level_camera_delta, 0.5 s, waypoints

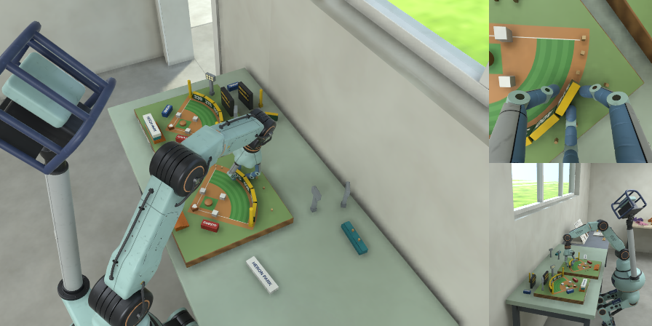R -24 1105 966, -24 97 11, 72 10 69, 35, tips 0 -28 146, 21 13 146, -20 13 146. Base. Camera 1154, -1 74 68, 100 1 0

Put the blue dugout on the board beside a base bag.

R500491500500500500502t500501500i502501500m498500501 B500500500
